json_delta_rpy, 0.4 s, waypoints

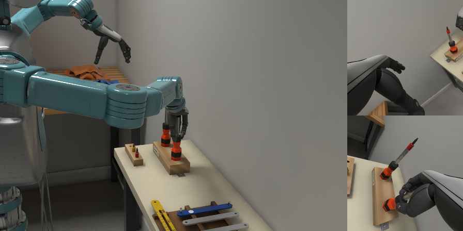R 557 -105 119, 0 -1 -100, 69 72 -1, 19, tips 15 31 123, 24 65 125, 6 65 125. L 420 246 292, 0 0 -100, -100 0 0, 96, tips 15 12 123, 21 -106 124, 4 -106 125. Base. Camera 91 -1351 705, 32 88 -36, 94 -33 3

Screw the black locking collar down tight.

{"right": {"position": {"x": 0.1, "y": 0.9, "z": -0.1}, "rotation": {"roll": 0.5, "pitch": -0.5, "yaw": -43.4}, "grip": 0.04, "thumb": {"thumb_x": 1.7, "thumb_y": 10.3, "thumb_z": -2.6}, "index": {"index_x": -0.9, "index_y": -5.9, "index_z": -1.3}, "middle": {"middle_x": -0.6, "middle_y": -5.2, "middle_z": -1.6}}, "left": {"position": {"x": 0.1, "y": 0.0, "z": 0.0}}, "base": {"forward": -0.2, "left": -0.2, "turn_left": 0.0}}
